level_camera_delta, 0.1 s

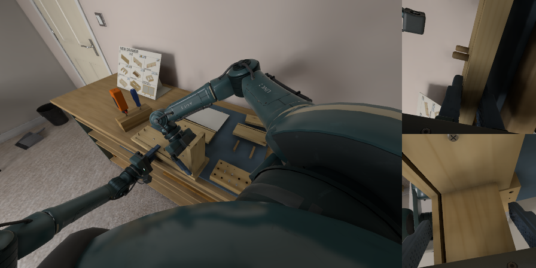R -15 451 291, 60 69 -40, 56 0 83, 100. L -197 504 390, 54 -1 84, 1 100 1, 18. Base. Head -40 46. Camera 547, 0 72 70, 100 0 0

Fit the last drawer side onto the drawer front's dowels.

R497496503 L500501500499500500482 B500500500
